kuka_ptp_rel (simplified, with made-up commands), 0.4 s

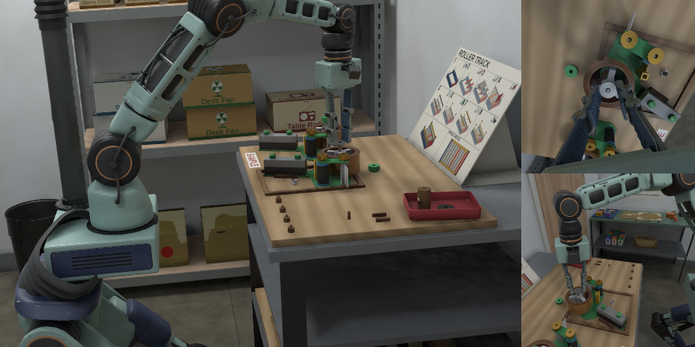R joints 0 35 37 76 -21 75 -83, 547 217 118, 1 0 -100, -87 -49 -1, 28. Torso joints 219. Base. Camera 159 -1558 614, 10 95 -31, 99 -12 -5

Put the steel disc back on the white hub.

PTP_REL {A1 0.08, A2 0.28, A3 -0.16, A4 0.91, A5 -0.19, A6 -1.14, A7 0.16}
GRIP(20.6)
